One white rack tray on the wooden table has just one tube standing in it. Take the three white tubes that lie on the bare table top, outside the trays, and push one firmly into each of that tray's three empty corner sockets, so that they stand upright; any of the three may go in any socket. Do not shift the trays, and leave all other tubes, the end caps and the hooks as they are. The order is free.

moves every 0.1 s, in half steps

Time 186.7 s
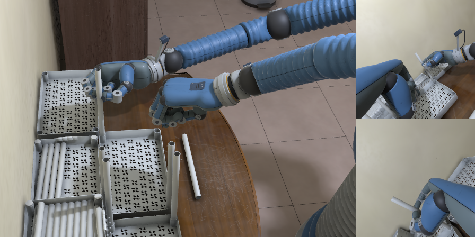C542 R452771579471500404405509529000t530556676i533590679m511572601r481569590e603759675 L502771552466594506593535486000t537430629i532423698m510430620r482435606e612650475

L383580514504514523500
L386584506505512520500
L388590501
L393594496e460662538
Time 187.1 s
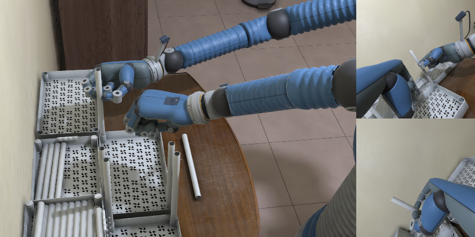C542 R452771579471500404405508529000t530556676i533590679m511572601r481569590e603759675 L483784555459591510588542479000t537430629i532423698m510430620r482435606e604673476

L403598496502500508500
L419600495
L442594498e489668525
L463584495e498676496
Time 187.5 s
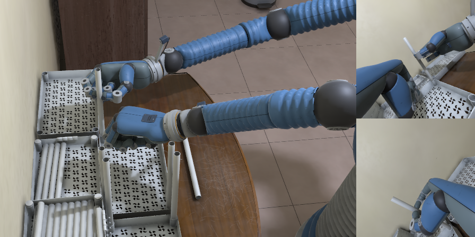C542 R452771579471500404405508529000t530556676i533590679m511572601r481569590e603759675 L468800556459590510588543479000t537430629i532423698m510430620r482435606e600693484

L481564498e508670474
L491546489e515652467
L495524485e513612476
L498512486
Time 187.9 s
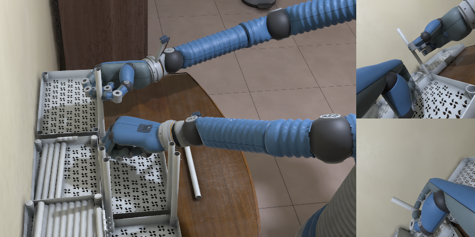C542 R452771579471500404405508529000t530556676i533590679m511572601r481569590e603759675 L466810556458590510588543479000t537430629i532423698m510430620r482435606e601714479

hold
hold
hold
hold
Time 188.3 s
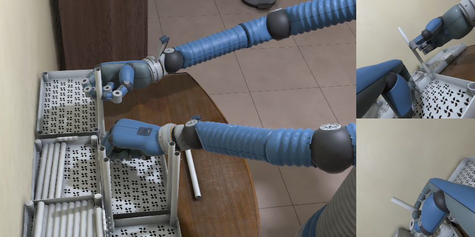C542 R452771579472500404404508528000t530556676i533590679m511572601r481569590e603759675 L465810555456589510587545479000t537430629i532423698m510430620r482435606e601717477

hold
L505496496
L507494497
hold
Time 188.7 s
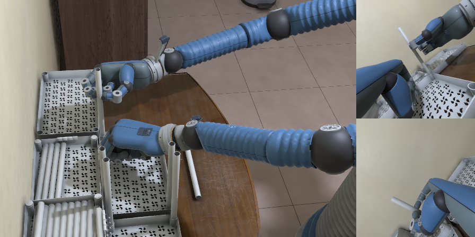C542 R452771579472500404404508528000t530556676i533590679m511572601r481569590e603759675 L465810555456589510587545479000t537430629i532423698m510430620r482435606e601718477

hold
hold
hold
L505504502e507552510
L504512500e517582503
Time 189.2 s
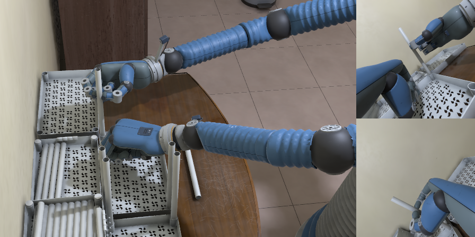C542 R452771579471500404404508528000t530556676i533590679m511572601r481569590e603759675 L465810555456589510587545479000t537430629i532423698m510430620r482435606e602718476

L505518496e519588502
L500514491e515568509
Le508542514
L503500497
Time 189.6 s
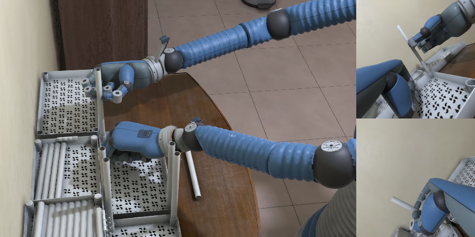C542 R452771579471500404404508528000t530556676i533590679m511572601r481569590e603759675 L466813555457590510587544479000t537430629i532423698m510430620r482435606e604728474

hold
hold
hold
hold
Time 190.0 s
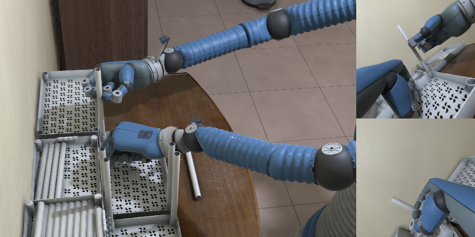C542 R452771579472500404404508528000t530556676i533590679m511572601r481569590e603759675 L466813555456589510587545479000t537430629i532423698m510430620r482435606e604729474

L502496499498502492500
L502494499497502484500
L500498500497500479500
L499500498495500480500
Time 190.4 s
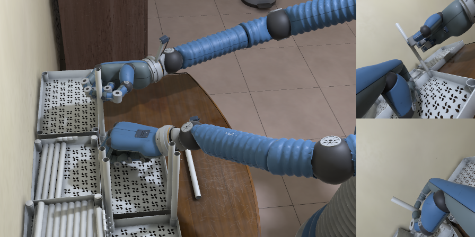C542 R452771579471500404404508528000t530556676i533590679m511572601r481569590e603759675 L465813555460591510589541478000t537430629i532423698m510430620r482435606e603724477

L502508499
L504512498
L507518497
L509524496
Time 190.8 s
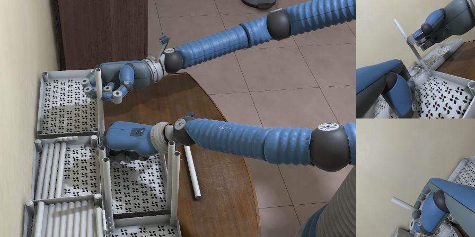C542 R452772579471500404405508528000t530556676i533591679m511572601r481569590e603759674 L465814555467594509591534478000t537430629i532424698m510430620r482435606e602721482

R503486497 L509528496
R501484497 L510532498
R501480497 L510536498
R501476497 L512538497
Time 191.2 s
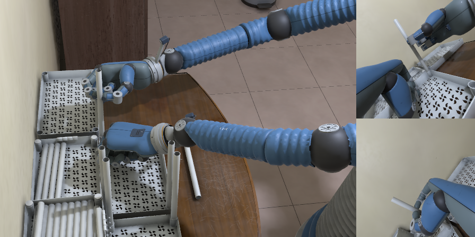C542 R452772579471500404405508528000t529556675i533591679m511572601r481569590e603759674 L464814555466594509591535478000t537430629i532424698m510430620r482435606e602722482

R499474498 Li500499500
R497474497503500497500t503514494i503484491
R496482491506500495500
R499482487508500498500 Li500497501
